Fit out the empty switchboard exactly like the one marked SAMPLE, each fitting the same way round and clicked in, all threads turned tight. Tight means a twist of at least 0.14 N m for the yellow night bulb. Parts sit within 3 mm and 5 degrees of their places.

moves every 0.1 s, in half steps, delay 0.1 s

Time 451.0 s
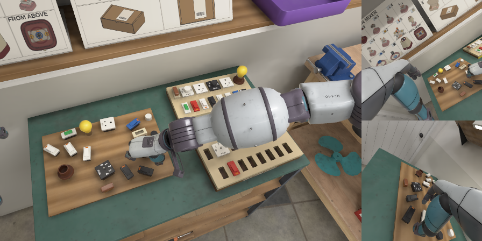C555 R478695343497599512401495516042t522515653i522601655m508554593e610597336 L416613299500600499535499406119t522514652i530370654m506370654e375627198

R499504488486512497500e490494501
R499506488488510497500
R497498492492506499500
R499500494494504499500
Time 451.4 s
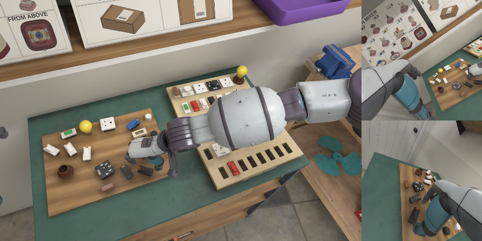C555 R478696340500600502403499525042t522515653i522601655m508554593e608596336 L416613299500600499535499406119t522514652i530370654m506370654e375627198

hold
hold
R500502500
hold
R500502500
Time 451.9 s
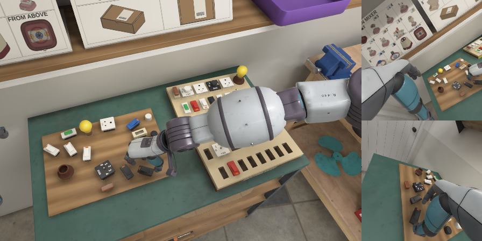C555 R478696339500600500403500526042t522515653i522601655m508554593e608596336 L416613299500600499535499406119t522514652i530370654m506370654e375627198

hold
hold
R502518496
R505534494
R505538494
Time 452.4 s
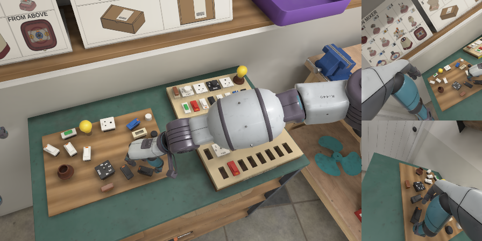C555 R478699338500600500403500526042t522515653i522601655m508554593e608597336 L416613299500600499535499406119t522514652i530370654m506370654e375627198

R502528498e498514502
R500518498
R500508500
R500502500
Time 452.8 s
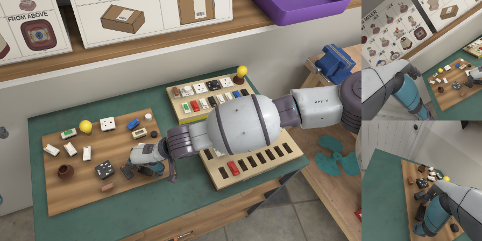C555 R479704338500600500403500526042t522515653i522601655m508554593e607602336 L416613299500600499535499406119t522514652i530370654m506370654e375627198

R500502500
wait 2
Rt500505500i500497500
Rt500507500i500493500
Ri500490500
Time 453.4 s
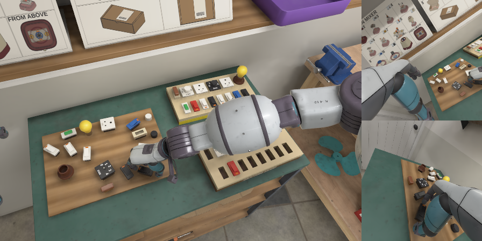C555 R479704338500600500403500526041t522516653i522600655m508554593e607602337 L416613299500600499535499406119t522514652i530370654m506370654e375627198

Rt500504500i500495500
Rt500499500i500499500
Rt500510499i501490499m500500498
Rt501521496i503479496m500499496
Rt502531493i504471492
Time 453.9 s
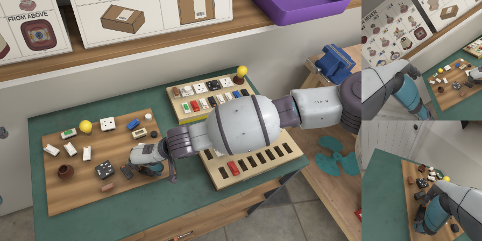C555 R479704338500600500403500526032t522521653i522593655m509554593e607602337 L416613299500600499535499406119t522514652i530370654m506370654e375627198

R502492500t502529493m500500496
R504480500500498500500t502530493i504471492m500500496
R516462501500488500500t502529493i504472493m500500496
R538446501500474500500t502528494i504473494m500500496
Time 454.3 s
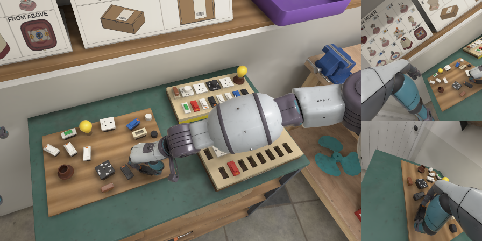C555 R479701338500600500403500524029t521523653i522591654m509554587e608601336 L416613299501600499535499406119t522514652i530370654m506370654e375627198

R554442505498466500500t502526494i503475494m500500496
R560454507498462500500t502524495i503476495m500500496e566482484
R560466507498462500500t502522496i503478496m500500496e568522486
R562472506498460500500t502520496i503480496m500501497e566536486
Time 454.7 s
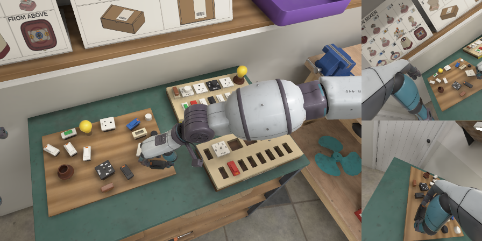C555 R490691339499600501400499499029t521523653i522591655m509554582e618592333 L416613299501600499535499406119t522514652i530370654m506370654e375627198

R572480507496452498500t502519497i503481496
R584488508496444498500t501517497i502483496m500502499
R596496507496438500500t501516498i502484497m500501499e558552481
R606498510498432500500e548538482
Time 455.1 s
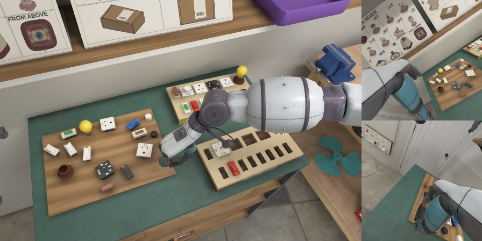C555 R504687340500600501405500469030t522523653i522591655m509555579e633601330 L416613299501600499535499406119t522514652i530370654m506370654e375627198

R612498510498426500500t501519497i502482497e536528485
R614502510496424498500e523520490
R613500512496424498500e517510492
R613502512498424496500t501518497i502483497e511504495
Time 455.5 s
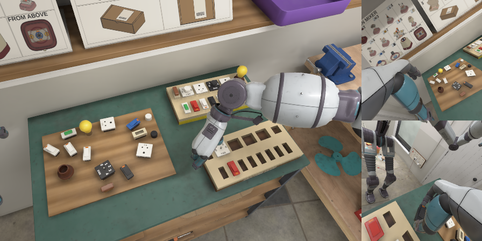C555 R530687342498600500439499421030t522523653i522591655m509556579e643608326 L416613299501600499535499406119t522514652i530370654m506370654e375627198

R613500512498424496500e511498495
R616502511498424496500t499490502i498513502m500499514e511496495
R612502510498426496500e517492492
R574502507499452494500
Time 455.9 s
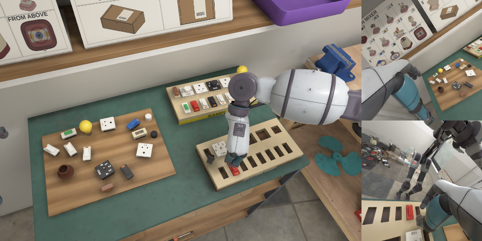C555 R554687344497600500490499400014t522534652i523583654m509554586e647608324 L416613299501600499535499406119t522514652i530370654m506370654e375627198

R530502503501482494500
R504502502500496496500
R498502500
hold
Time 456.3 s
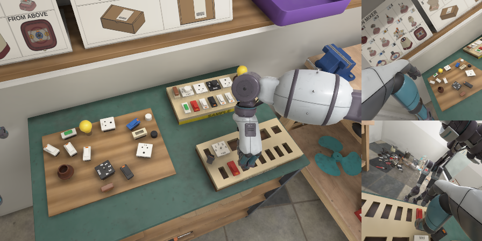C555 R561687345499600500505500400025t521527653i522590655m509554592e649607323 L416613299500600499535499406119t522514652i530370654m506370654e375627198

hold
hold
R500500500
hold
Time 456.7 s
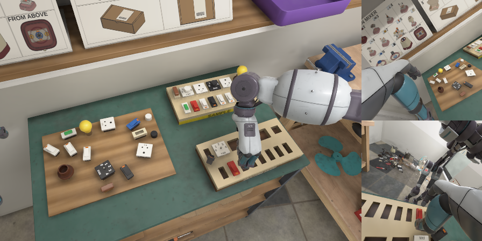C555 R561687345499600499505499400026t521526653i522590655m509554592e648607323 L416613299500600499535499406119t522514652i530370654m506370654e375627198

hold
R500490500t500496500i499503500
R498476500500504500500t500493500i499506500
R488464501500516500500t500490500i499509500
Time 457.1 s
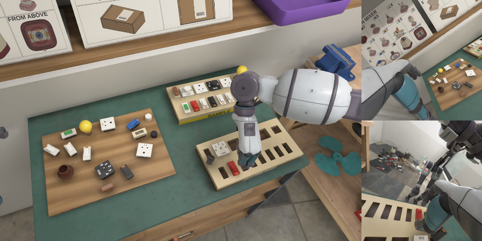C555 R560686345500600499505499400026t521526653i522591655m509554592e648607323 L416613299501600499535499406119t522514652i530370654m506370654e375627198

R478460502500528500500t500489500i500510500
R466468503500544500500e509488495
R453482504502558500500e515490491
R447494505502566500500e515496491
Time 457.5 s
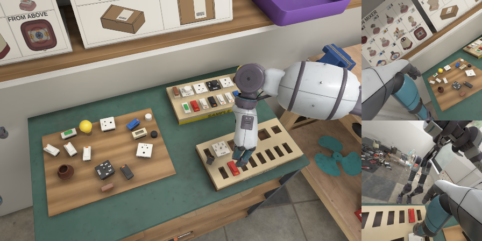C555 R555678346500600500479500402045t521513653i521602655m509555593e650605322 L416613299501600499535499406119t522514652i530370654m506370654e375627198

R445500505500568502500e515502491
R447502505500568502500e521502488
R451504504502564502500e523500486
R462508503502552502500e517500490
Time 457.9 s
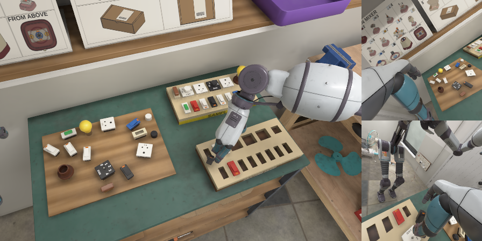C555 R543678347501600500435501424046t521513653i522603655m509555593e652604321 L416613299501600499535499406119t522514652i530370654m506370654e375627198

R472510503502536504500e511500493
R484514501500520504500
R494510501500510502500
hold
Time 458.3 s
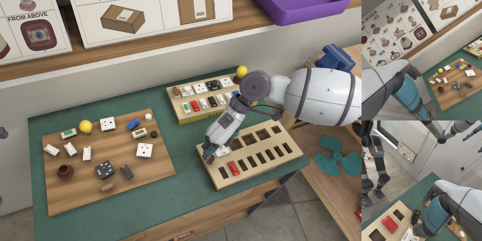C555 R538680347501600499419500441046t521513653i522603655m509555593e654604320 L416613299501600499535499406119t522514652i530370654m506370654e375627198

R500504500502500502500
hold
hold
hold
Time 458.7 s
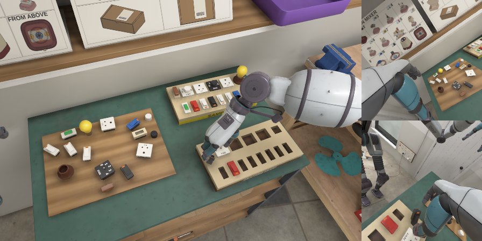C555 R538681347500600500419500442046t521513653i522603655m509555593e655604320 L416613299500600499535499406119t522514652i530370654m506370654e375627198

hold
Rt501506500i500496500
R502500502498504498500t501507500i500493500
R502500504494512495500i500490500
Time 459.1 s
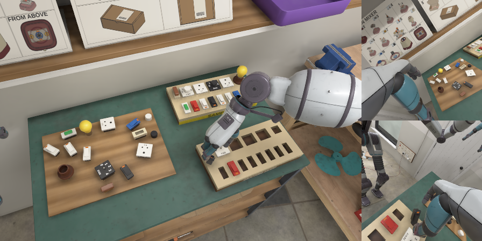C555 R538681347500600500418500442042t521515653i522601655m509555593e655604319 L416613299501600499535499406119t522514652i530370654m506370654e375627198

R499500506488522495500t500504500i500495500
R501500510481536492500t499503500i500495500
R503502516473550489500t499503500e502496498
R502502518469556491500t500504500e511496493
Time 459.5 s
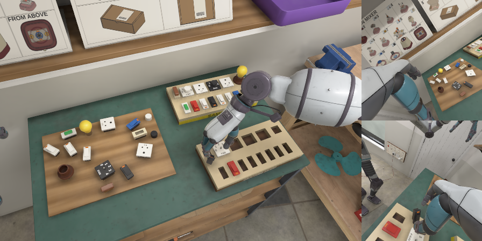C555 R538681348504599488408499461033t521521653i522593655m509555593e655605319 L416613299501600499535499406119t522514652i530370654m506370654e375627198

R504500518466558495500t500502500i500498500e519502488
R508502517466560499500t501509499i501490499m500500498e530510481
R509504515466560503500t500502500i500499500m500500501e534512477
R511508515467558507500i500502500m500500501e541514472
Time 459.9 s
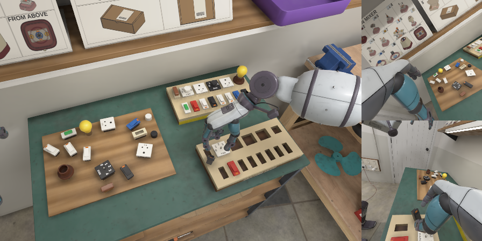C555 R539681351496593463400498504024t522527653i522587654m509555592e658605317 L416613299501600499535499406119t522514652i530370654m506370654e375627198

R509514513471554509500e539518471
R507518509479544508500e535518473
R505520507485532509500t500499500e526516480
R504518502491518505500
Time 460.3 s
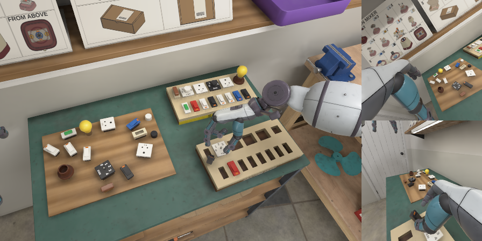C555 R540683353476583450408497539027t521525653i522591655m509555593e665608312 L416613299500600499535499406119t522514652i530370654m506370654e375627198

R502514500
R498504500500502502500
hold
R500502500
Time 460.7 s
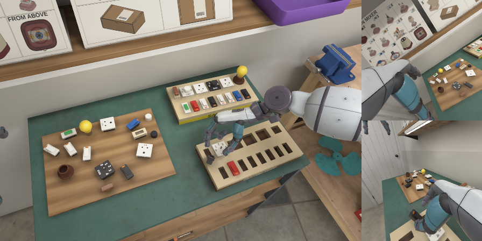C555 R540686353471581449411496545028t521525653i522591655m509555593e667610311 L416613299501600499535499406119t522514652i530370654m506370654e375628199

hold
hold
hold
hold
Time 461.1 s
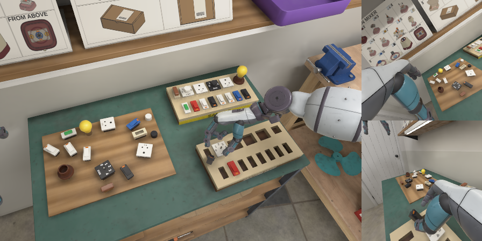C555 R540686353471581449411496545028t521525653i522591655m509555593e667610311 L416613299500600499535499406119t522514652i530370654m506370654e375628199

hold
R495504489500500496500
R490508481501498494500
R488520481
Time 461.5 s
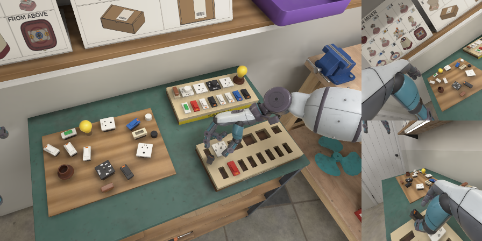C555 R539686352472581449410498544028t521525653i522591655m509555593e667610311 L416613299500600499535499406119t522514652i530370654m506370654e375628199

R489532485500500496500
R495536491
R498528498
R500518498
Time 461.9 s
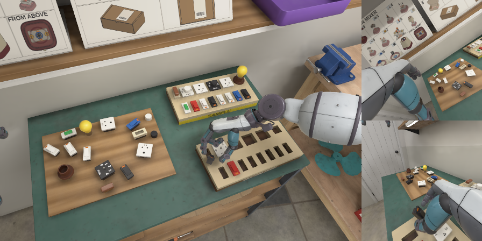C555 R537692349474582449410499544028t521525653i522591655m509555593e665611312 L416613299500600499535499406119t522514652i530370654m506370654e375628199

R500508498
hold
hold
hold
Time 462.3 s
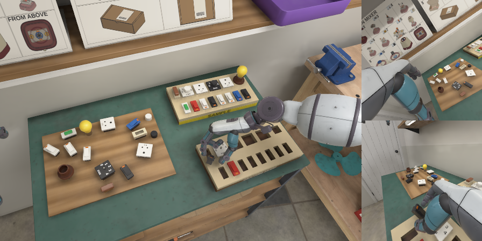C555 R537694349474582449410499544028t521525653i522591655m509555593e665612312 L416613299500600499535499406119t522514652i530370654m506370654e375628199

hold
Rt500504500i500497500
Rt500507500i500494500
Rt500510500i501491500
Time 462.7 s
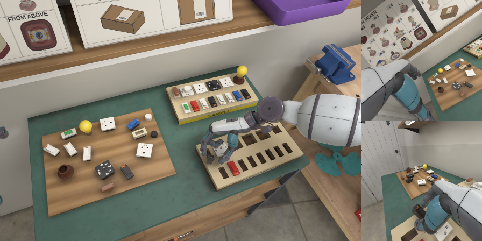C555 R537694349474582449410499544025t521527653i522589655m509554593e665612312 L416613299500600499535499406119t522514652i530370654m506370654e375628199

Rt500511500i501489500
Rt500501500i500499500
Rt501506498i501493498m500500498
Rt500502499i500497499m500500499
